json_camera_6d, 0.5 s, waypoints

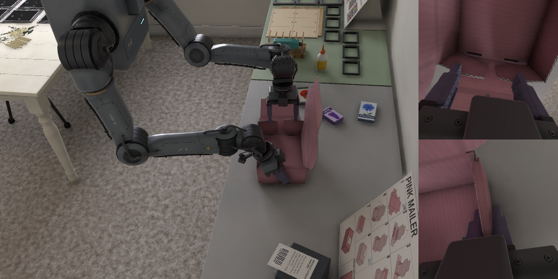R 252 124 1442, 59 61 53, -9 70 -71, 15. L 266 -80 1572, 11 78 62, -99 1 15, 80. Base. Camera 1131, -10 -72 -68
{"right": {"position": [0.252, 0.124, 1.442], "rotation": [0.805, -0.364, -0.469, -0.093, 0.702, -0.706], "gripper": 0.015}, "left": {"position": [0.266, -0.080, 1.572], "rotation": [-0.109, 0.630, -0.769, -0.988, 0.014, 0.152], "gripper": 0.080}, "base": [0.000, 0.000, 0.000]}

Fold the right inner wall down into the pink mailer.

{"right": {"position": [0.249, 0.139, 1.458], "rotation": [0.806, -0.368, -0.463, -0.094, 0.693, -0.715], "gripper": 0.007}, "left": {"position": [0.262, -0.071, 1.581], "rotation": [-0.111, 0.627, -0.771, -0.991, -0.009, 0.136], "gripper": 0.082}, "base": [0.000, 0.000, 0.000]}
